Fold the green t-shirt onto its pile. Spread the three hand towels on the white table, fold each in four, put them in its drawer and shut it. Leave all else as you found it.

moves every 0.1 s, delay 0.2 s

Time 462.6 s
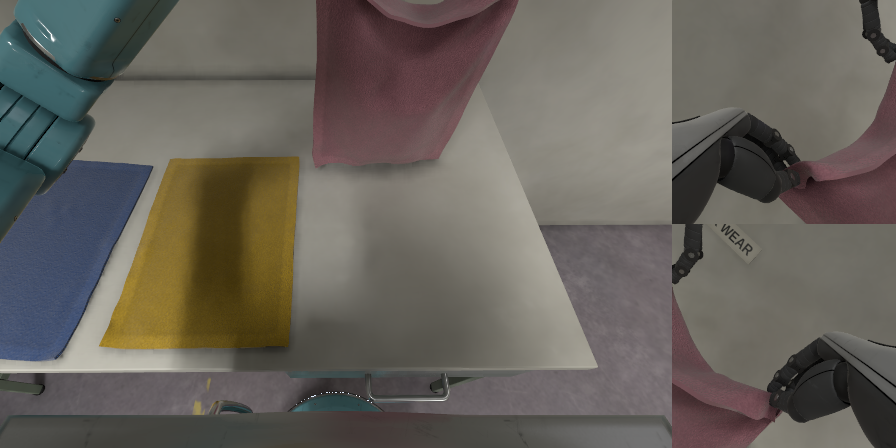C557 R555535365488586549477449583000t516544623i524554625m504554624e614545281 L500535365515586548474551418000t515459623i525445625m505443626e428547303 E500557

R500480501e495482498 L500480501500500500500e505483494
R500480501e495483498 L500481501e505483494
R500479500e495483499 L500480500e506483494
R500479500e494483499 L500479500e507484495
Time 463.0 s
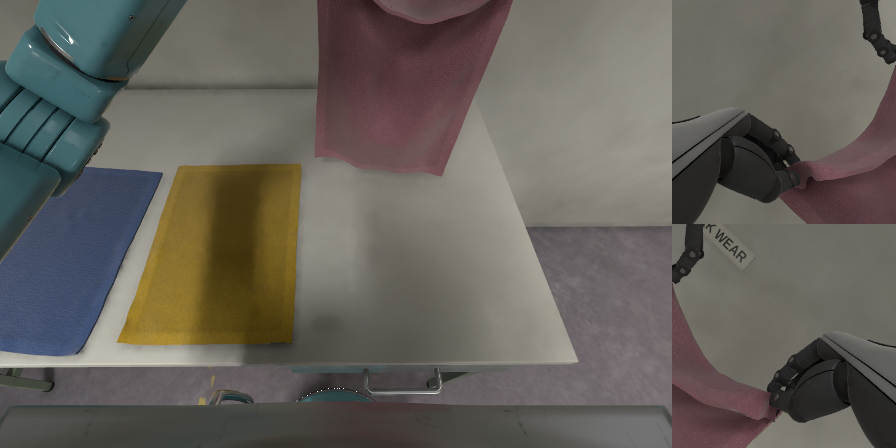C557 R555536368488586549477449583000t516544623i524554625m504554624e612546284 L500535368515586548474551418000t515459623i525445625m505443626e431548303 E500557

R500481501e494485500 L500480501500500500500e508485495
R500484501e494487499 L500484501e507488494
R500490501e495491498 L500491501e506493494
R500496501e496498499 Le506499496
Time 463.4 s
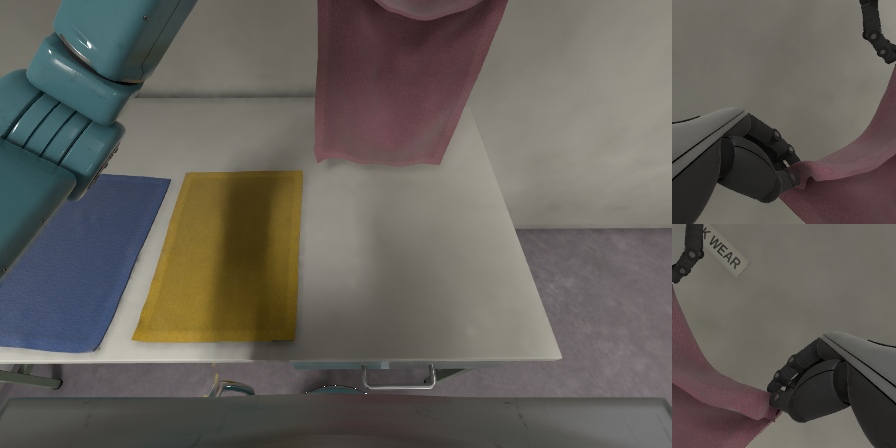C557 R555536372488586549477449583000t516544623i524554625m504554624e610549286 L500536372515586548473550418000t515459623i525445625m505443626e433551304 E500557

R500500501499500500500
hold
R499499500
hold
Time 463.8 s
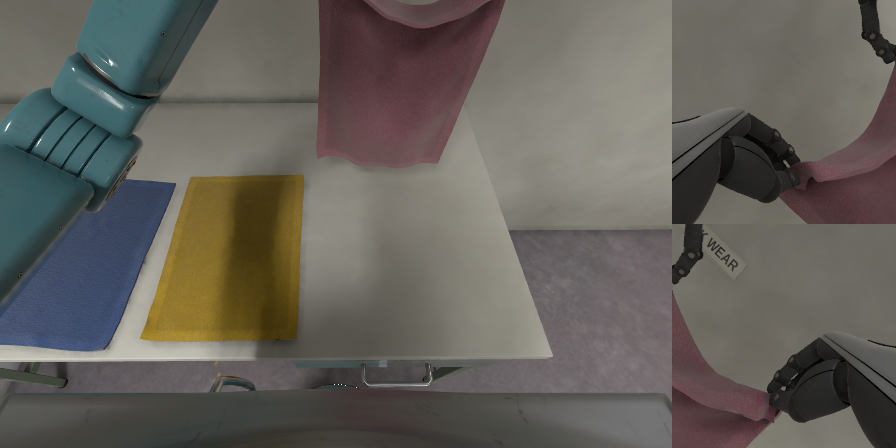C557 R555539373488586549477450583000t516544623i524554625m504554624e608552288 L500539373516586548473550418000t515459623i525445625m505443626e435555304 E500557

R500499499
L500499500499500500500
hold
hold
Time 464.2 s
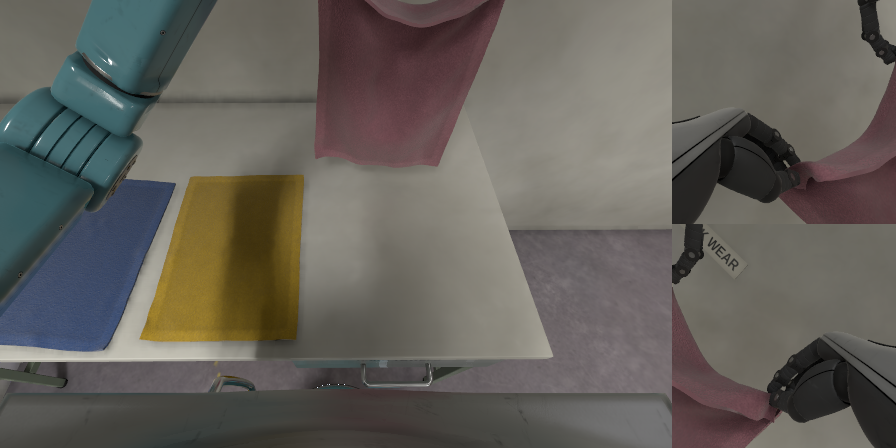C557 R555539373488587548477450584000t516544623i524554625m504554624e608552288 L500539373516586548474550418000t515459623i525445625m505443626e435555304 E500557

R500500500 L500500501
R500501505501500501500 L500502505501499500500
R501503510502500501500 L500504510503499500500
R501505515503500501500 L500505514503499499500
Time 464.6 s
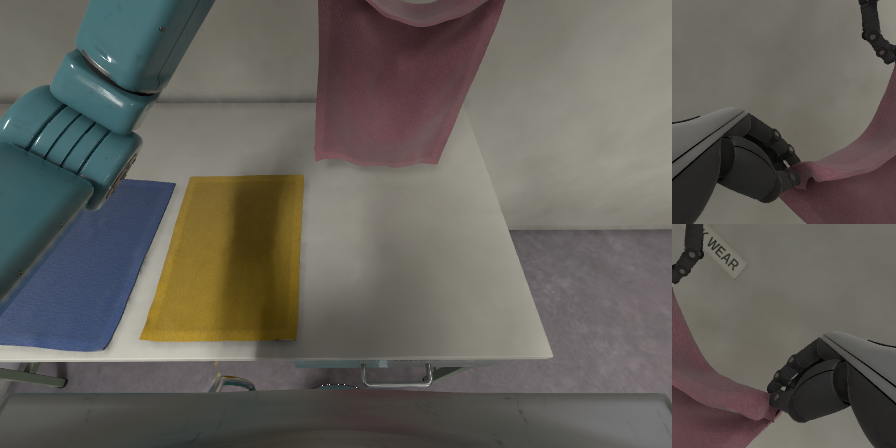C557 R555539373488587548477450584000t516544623i524554625m504554624e608552288 L500539374516587547473550417000t515459623i525445625m505443626e436555304 E500557

R502506517503500501500 L500505517503499499500
R502506519503500501500 L500506519503499499500
R502506521503500501500 L500507521503499499500
R501507522503500501500 L500507521
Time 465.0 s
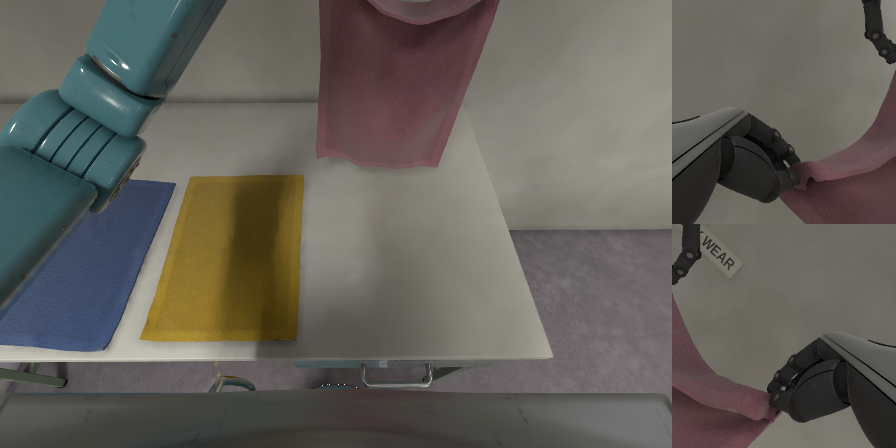C557 R555540378487585551478447582000t516544623i524554625m504554624e606554288 L500540378516585550475552419000t515459623i525445625m505443626e436556304 E500557

R501507522503500501500 L501507521503499499500
R502507521503500501500 L501507521503499499500
R502506520503500500500 L500507520503499499500
R501506518503500500500 L500505518503499499500
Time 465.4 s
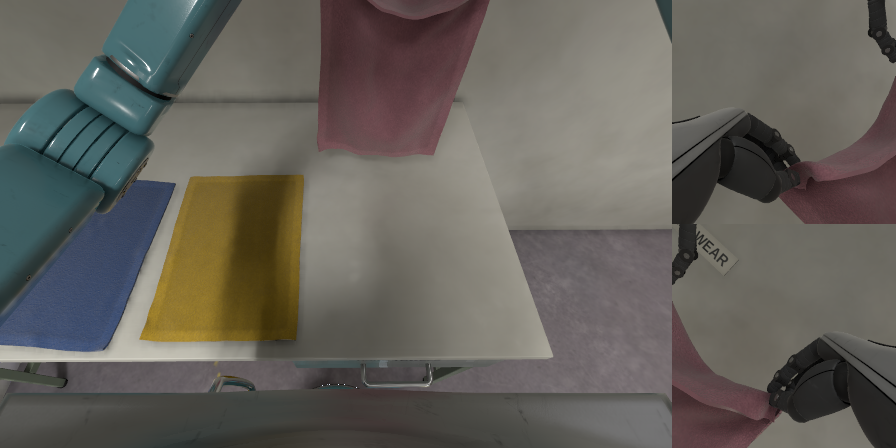C557 R556543387485583554479444580000t516544623i524554625m504554624e603555291 L500543387516583553476555420000t515459623i525445625m505443626e439556304 E500557

R501505516503500501500 L500505516503499499500
R502504513503500501500 L500504513503499499500
R502503510503500501500 L500503510503499500500
L500502505502499500500
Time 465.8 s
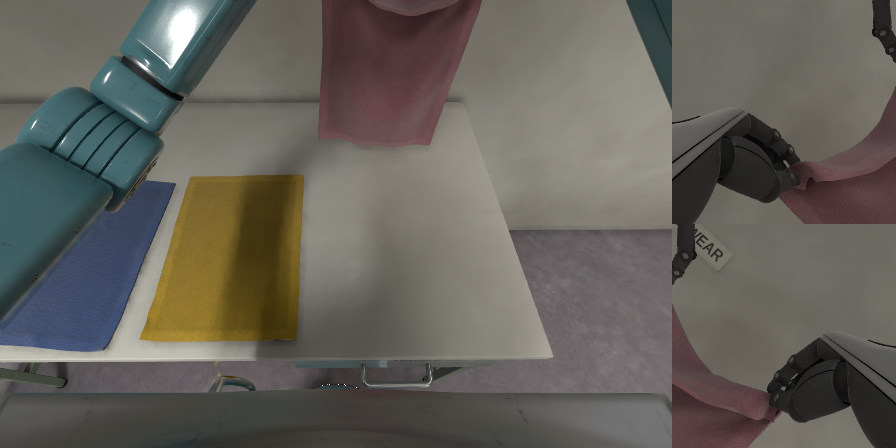C557 R557546396484580557479440578000t516544623i524554625m504554624e599556293 L500546396516581557479559422000t515459623i525445625m505443626e441555304 E500557

R500500502
L500500500
hold
hold
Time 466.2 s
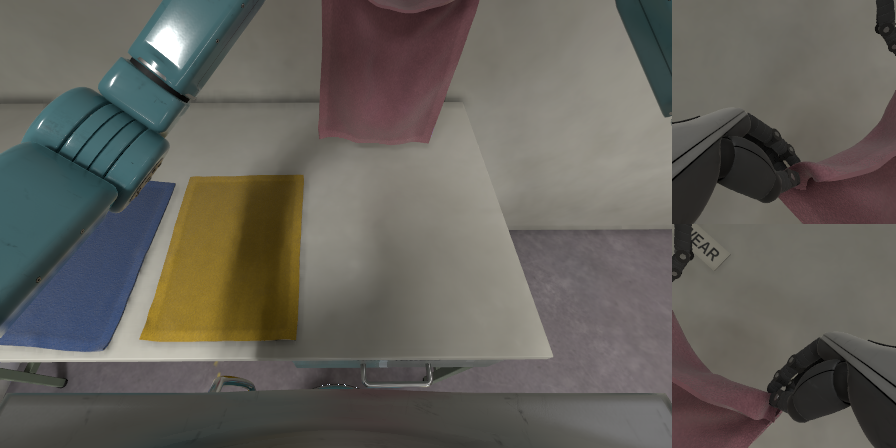C557 R557547399484579559479438576000t516544623i524554625m504554624e598556294 L500547399515579559480561424000t515459623i525445625m505443626e442555304 E500557

R500505496500499500500 L500504496500501500500
R500510492499498500500 L500510492499502500500
R500515489499498500500 L500515489498502500500
R500517487499498500500 L500517488498502500500
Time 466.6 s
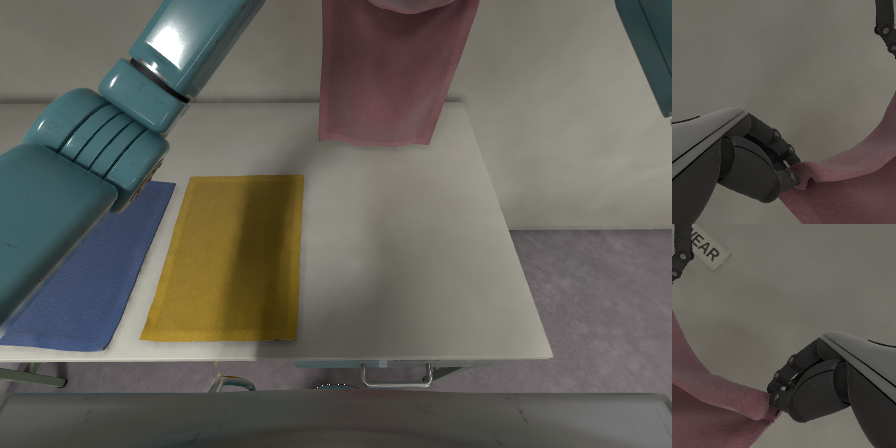C557 R557548399483579559479438576000t516544623i524554625m504554624e598557293 L500547399516579559479561424000t515459623i525445625m505443626e442556304 E500557

R500519486499498499500 L499519486499502501500
R499520485498498499500 L500520484499502501500
R500520483497497499500 L500520483498502501500
R500520481497497499500 L500520482496502501500
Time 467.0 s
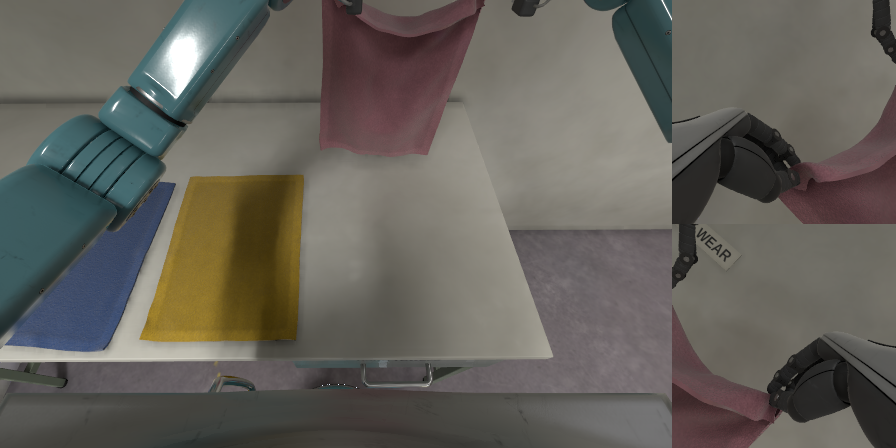C557 R557555393482580558477440576000t516544623i524554625m504554624e602561289 L500555393517580557477560423000t515459623i525445625m505443626e438562302 E500557

R500520479496497499500 L500520479495503501500e488512494
R500521477495497499500 L499521476495503502500e487512493
R500522474494497498500 L499522474495503502500e488514492
R500523472494497498500 L500522472494503502500e490514491
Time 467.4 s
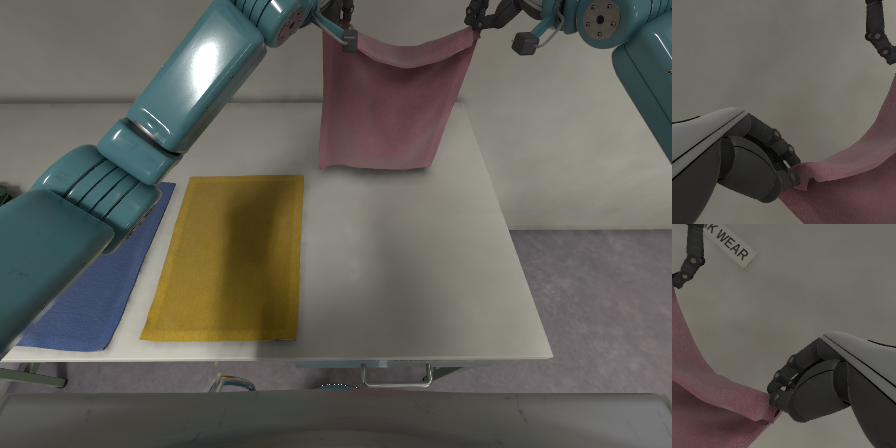C557 R557562387482582554473443577000t516544623i524554625m504554624e607565283 L500562387518583554474556422000t515459623i525445625m505443626e434569299 E500557

R500523472494497498500 L501523472494503502500e490514491
R500523472494497498500 L501523472494503502500
R499524472495497498500 L500524472494502502500
R499524472495497498500e513499482 L500524472495502502500
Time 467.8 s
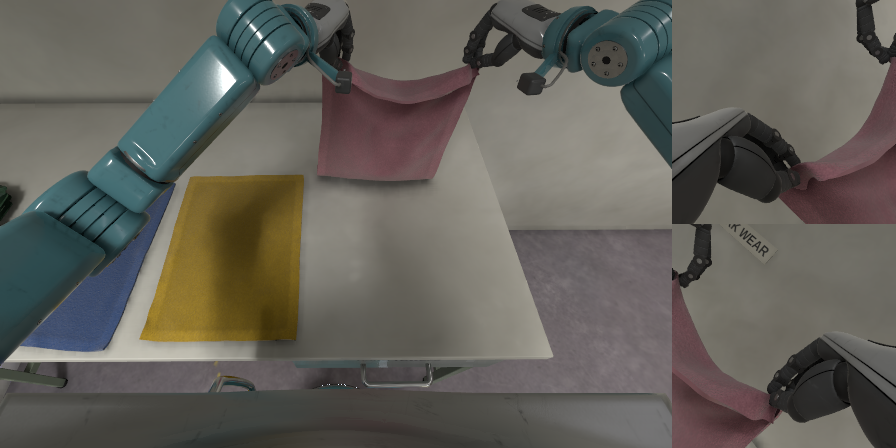C557 R557573374482587546468450581000t516544623i524554625m504553624e613567276 L500573373518587546468549419000t515459623i525445625m505443626e429575295 E500557

R500525472495497498500 L500525472495502503500
R500526472495498498500 L500525471495503503500
R500526471494498498500 L500525471495503502500
R500526471494498497500 L500526471494502502500
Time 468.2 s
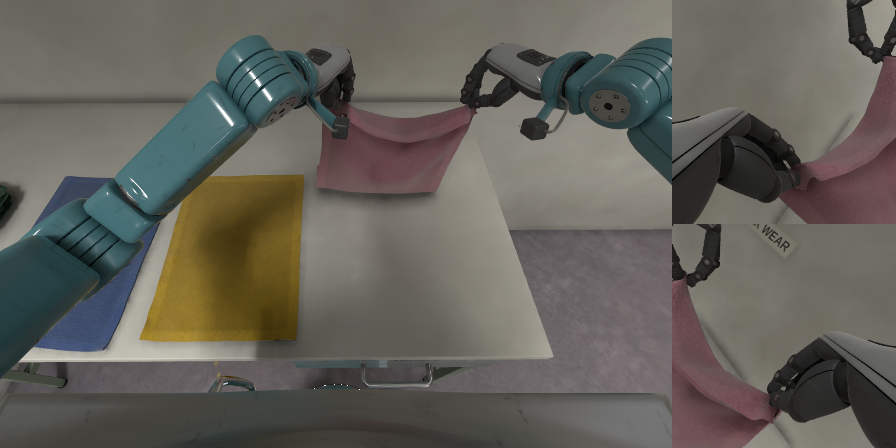C557 R557583361483590539464457583000t516544623i524554625m504553624e618568268 L500583361516591538464542416000t515459623i525445625m505443626e426581290 E500557

R500526470495497497500 L500527471494502502500
R499526470495497498500 L501527470495502503500
R499526471495497498500 L500526470495502503500
R500526472495498498500 L500525471495502502500
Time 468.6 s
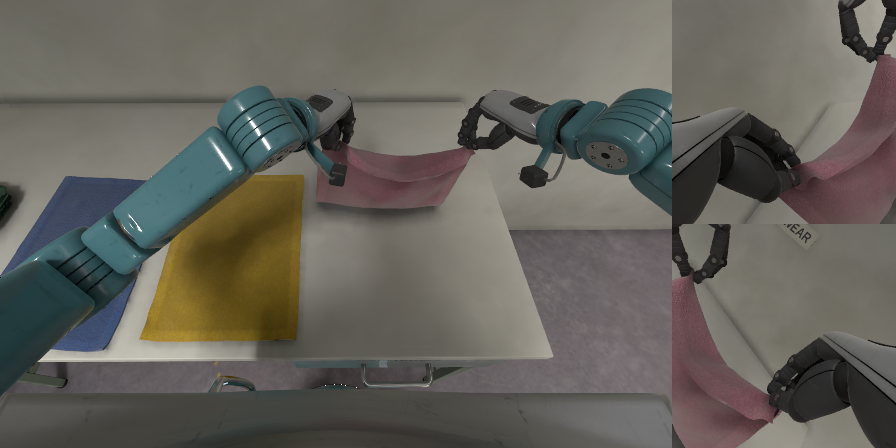C557 R557595349485594532459465585000t516545623i524554625m504553624e622568259 L500594348515594531460534415000t515459623i525445625m505443626e423587284 E500557

R500526472495498498500 L500525472495503502500e493508488
R499525472494497498500 L501524472495503503500
R500525472494497497500 L500524472495503503500
R500525472495497497500 L500525472495503502500
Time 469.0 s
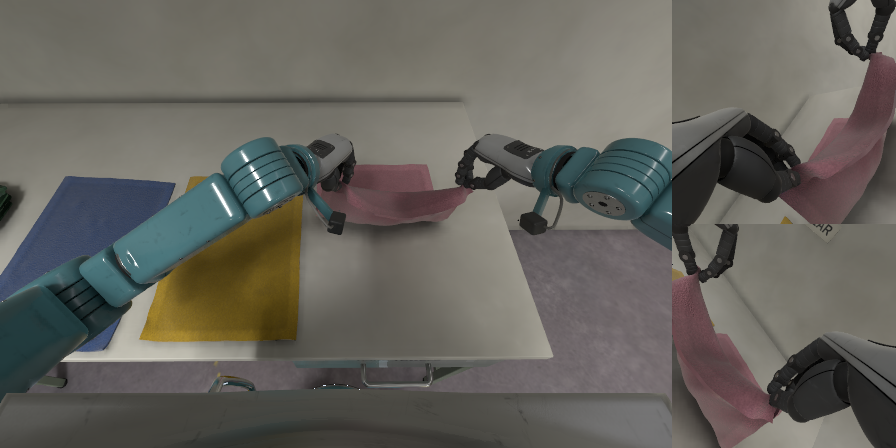C557 R557606336487596525456472585000t516545623i524554625m504553624e626567252 L501605336512596524456527414000t516460623i525445625m505443626e420592278 E500557

R499524472495497497500 L500525472495503503500
R499524472495497497500 L500525472495503503500
R500525472495497498500 L501525472495503503500
R500525473496497498500 L501524473495502503500
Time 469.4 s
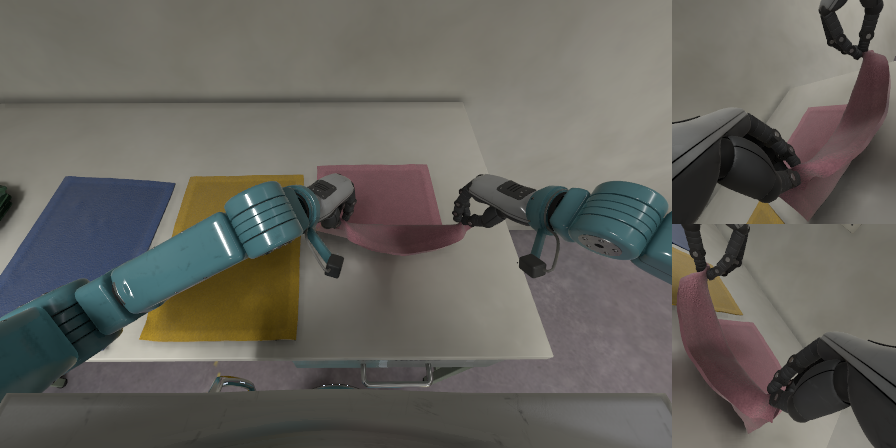C557 R557616324490598517451480585000t516545623i524554625m504553624e627566247 L500616323509598517452519415000t516460623i525446625m505443626e418596272 E500557

R500523474496497497500 L501522474495502503500
R499521475495497497500 L500520475495503502500
R499518476495497497500 L500518476495503502500e496503492
R500516478495497497500 L500516477496503503500
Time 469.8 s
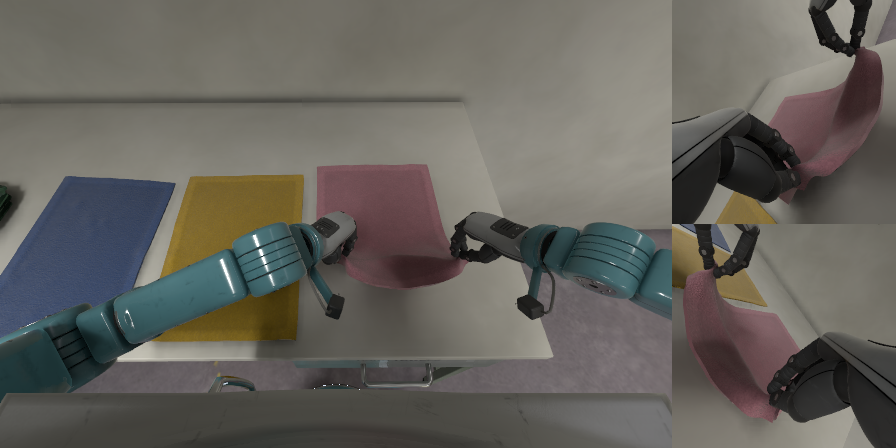C557 R557627312493599511447487584000t516545623i524554625m504553624e628566242 L501626311506599510448511415000t516460623i525446625m505443626e417599265 E500557

R500514479496498498500 L501514479496503503500
R500512479497498498500 L501512479496503502500
R499511479497498498500 L500511479497502502500
R499510480497497498500 L500510480497502502500
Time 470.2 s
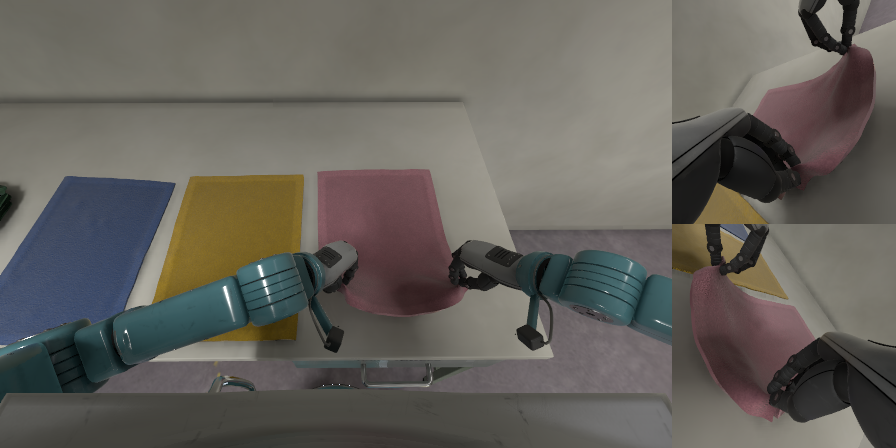C557 R557633303497600504444495582000t516545623i524554625m504554624e629566239 L501632303503600504444505417000t516460623i525446625m505443626e416601262 E500557

R500509482497497498500 L500509482497502502500
R500508484497498498500 L500508484497503502500
R499507486497498498500 L500506487497503502500
R499505490497498498500 L501505490497502502500
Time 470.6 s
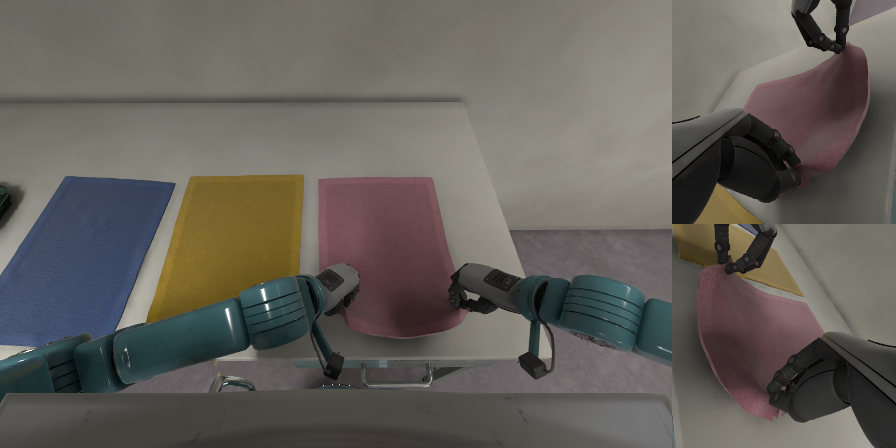C557 R557638294500600500440500580000t516545623i524554625m504553624e629566237 L501637293500600499441499419000t516460623i525446625m505443626e416602258 E500557

R500502495 L501503494
R500501498499499499500 L500501498499501501500
hold
hold
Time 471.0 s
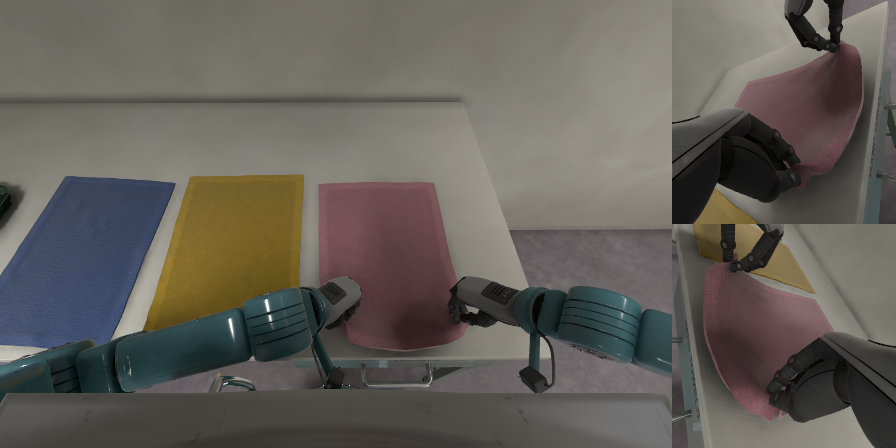C557 R557640289503600496439504579000t516545623i524554625m504553624e629566236 L501640288497600496439495421000t516460623i525446625m505443626e416603257 E500557

hold
hold
hold
R500506500500499500500 L500506500500501500500
R500512500499497500500 L500512500499502501500
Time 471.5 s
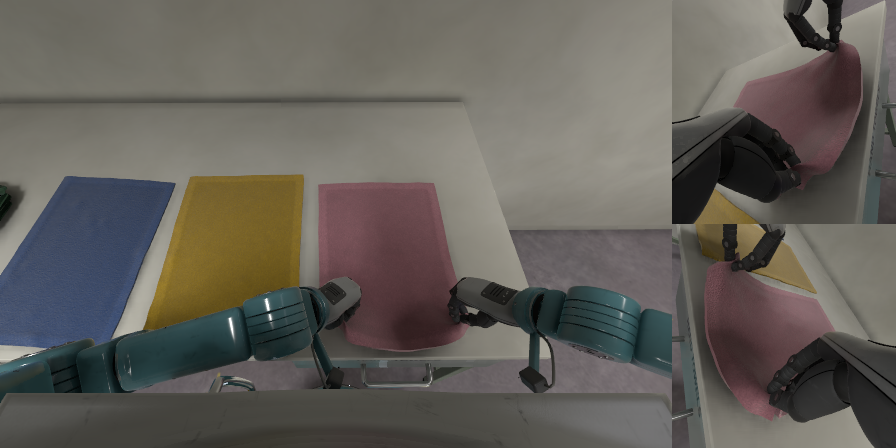C557 R557640289503600496438505578000t516545623i524554625m504553624e629566237 L501639288497600495438494421000t516460623i525446625m505443626e416603257 E500557

R500516500499497499500 L500517500499503501500
R501517501499497499500 L500517500499503501500
R500515500499497499500 L500516500499503501500
R500511500499497499500 L500511500499503501500
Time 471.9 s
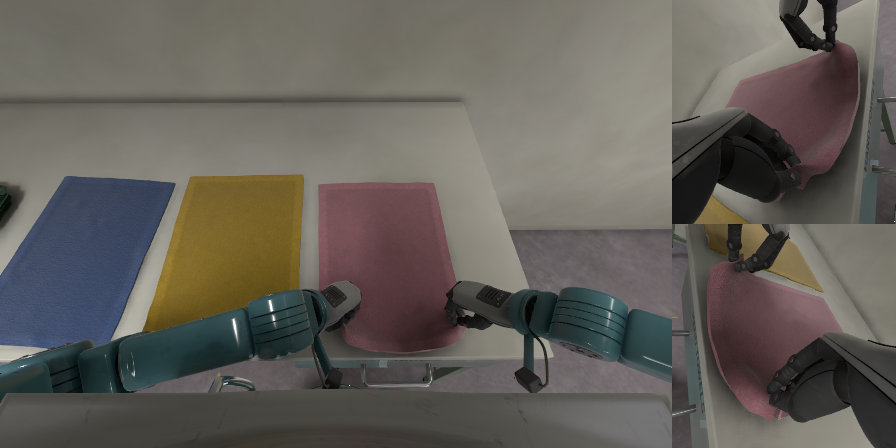C557 R557646289504600495436506576000t516545623i524554625m504553624e628568237 L501645288495600494436493423000t516460623i525446625m505443626e416603257 E500557

R500506500t502518491i496486493m501494497 L500506500499502500500t502478491i495514494m499509496
R501503500t501504498i497496498m501500500 Lt500493498i497504498m499503498
Rt500490501i498505500m500506501 L499501500t500505501i498496501m499497500
Rt500491502i499503500m500503501 Lm500498500
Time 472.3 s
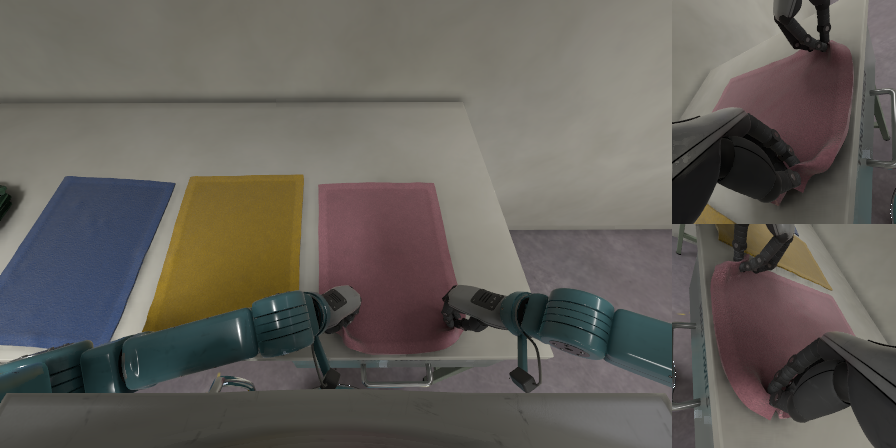C557 R557650289505600494433508574000t515545623i523554625m504554624e627571237 L500649288494600493434491426001t515460624i522445625m505443626e416603256 E500557

Rt498485502i500511501m500508501 Lt501509500i499493500m500494499
R500501500t499494501i500504500m500503500 Lt500505500i499497500m500498499
Rt500493500i500507500m500507500 Lt500507500i500493500m500494500
Rt500499500i500501500m500502500 L500500499501500500500t500502500i500497500m500498500
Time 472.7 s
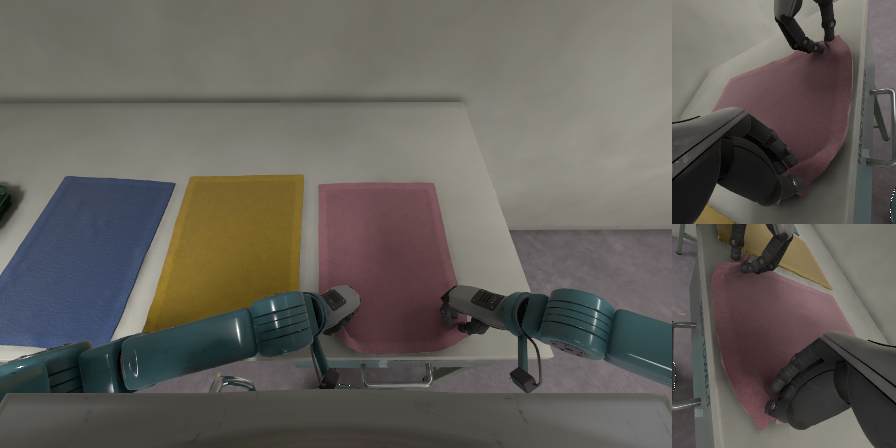C557 R557650289505600494433508574013t515533624i521561625m504561626e627571237 L500649288494600493434491426013t515467624i521439625m504439625e416603256 E500557

Rt500494500i500506500m500506500 Lt500506500i500494500m500494500
R500500500501500501500t500498500i500502500m500502500 Lt500502500i500498500m500498500
Rt500493500i500507500m500507500 L500501500t500506500i500494500m500494500
R501500500t500498500i500502500m500502500 Lt500502500i500498500m500498500
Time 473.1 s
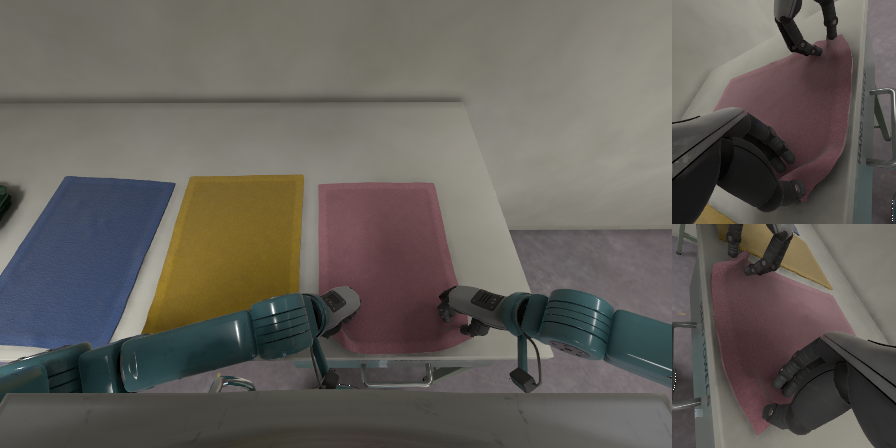C557 R557650289505600494433508574022t515528624i521565625m504566625e627571237 L500649288494600494434492426024t515472624i521434625m504434625e415603256 E500557

Rt500493500i500506500m500506500 L499500500500500499500t500507500i500494500m500493500
Rt500498500i500502500m500501500 Lt500503500i500498500m500498500
R500500499t500493500i500507500m500507500 Lt500507500i500493500m500493500
Rt500498500i500502500m500502500 Lt500502500i500498500m500498500
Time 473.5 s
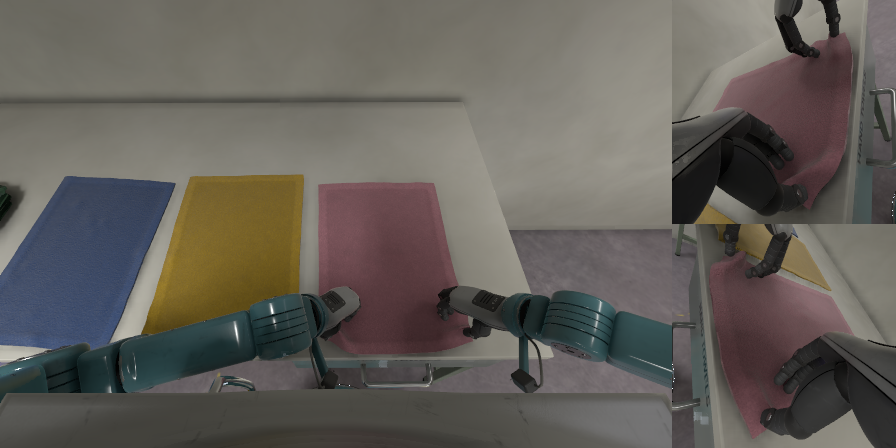C557 R557650289504600495433507574033t515523624i521571625m504571625e627571237 L500649288495600494434492426034t515477624i521429625m504428625e415603256 E500557

R501499500t500493500i500506500m500507500 L499499500t500507500i500494500m500493500
R502498502i500505500 L498498502e498497504
R504493505500502500500 L496493505500498500500i500496500e497497505
R506488508500504500500 L494488508500495500500m500499500e497497504
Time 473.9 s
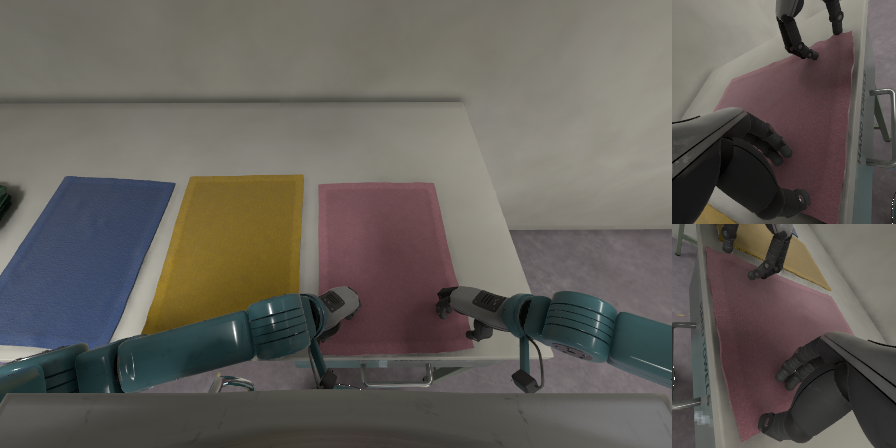C557 R557650289504600495433507574041t515519624i521575625m504575625e627571237 L500649288495600494434492426042t515482624i521425626m504424625e415603256 E500557

R510481512500506500500 L490481512500494501500
R513475517500506500500 L487475517500495501500
R515471520499506500500 L485471520499495500500
R517469522499505499500 L484469522499494500500
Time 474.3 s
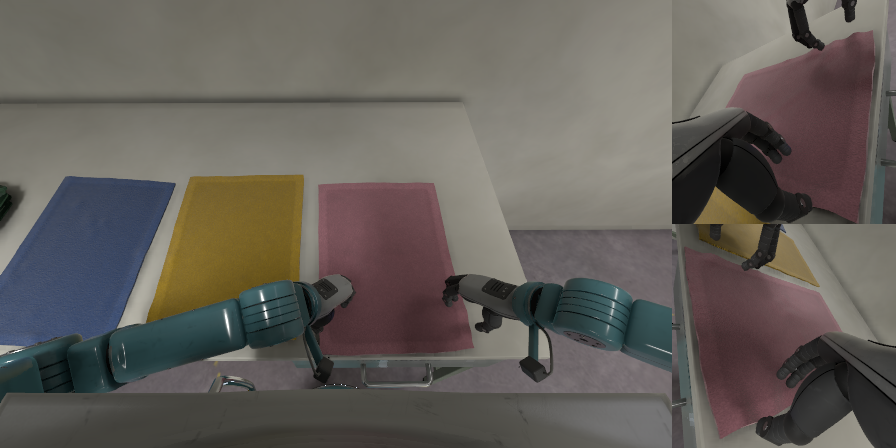C557 R561644293504600495438507578049t515515624i521579625m504579625e629567238 L496643292495600494438492422050t515486624i521421625m504420625e413601258 E500557

R517469521499505500500 L484469522500494501500
R515471519500506500500 L485472520500494501500
R512476516500506500500 L487477516500494500500
R510482512500505499500 L490482512499495500500
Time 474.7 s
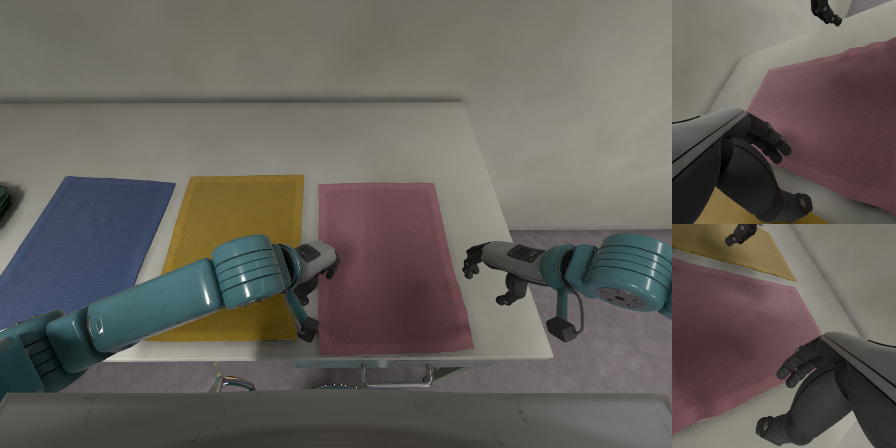C557 R568631302504600493445508583049t515515624i521579625m504579625e632558240 L490630301495600493445492417051t515486624i521421625m504420625e411598263 E500557

R506490507500503500500 L495490506
L499496503500499501500
L500500500
hold
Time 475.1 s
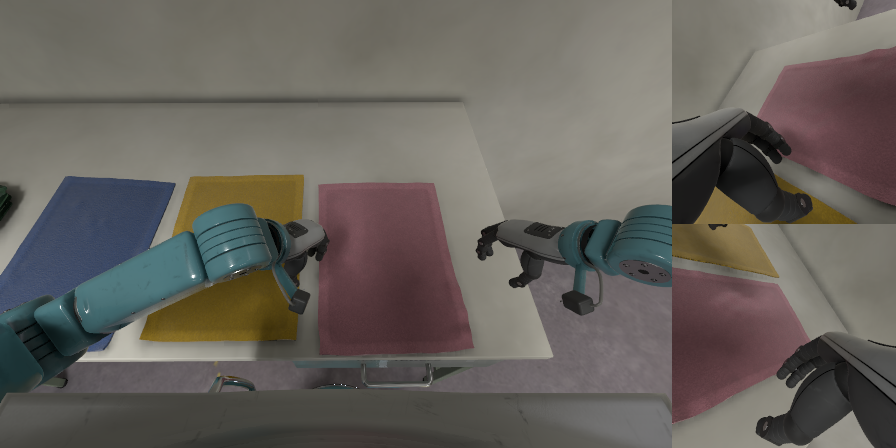C557 R571624306504600493450508586049t515515624i521579625m504579625e633554241 L486624305496600492450491414051t515486624i521421625m504420625e410595267 E500557

hold
hold
R496498508501503500500 L494499509501497499500t500499500m500501500
R492496517502506500500t501500500i500499500m500499500 L488497518502495499500i500501500m500501500
R488495525502507500500 L483495524503494499500
